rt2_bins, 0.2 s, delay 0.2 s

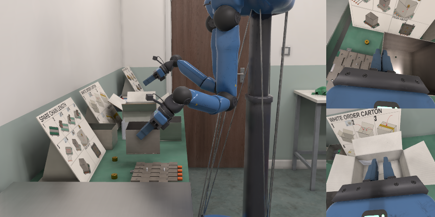R 486 -286 266, 82 9 -57, 11 -99 0, 19. L 439 458 150, 73 4 -68, 5 -100 0, 7. Base. Camera 292 1748 512, 4 -98 -19, -100 -4 -1

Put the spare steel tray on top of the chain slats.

0 128 128 128 128 128 128 203 115 164 128 128 129 123 255 128 128 128
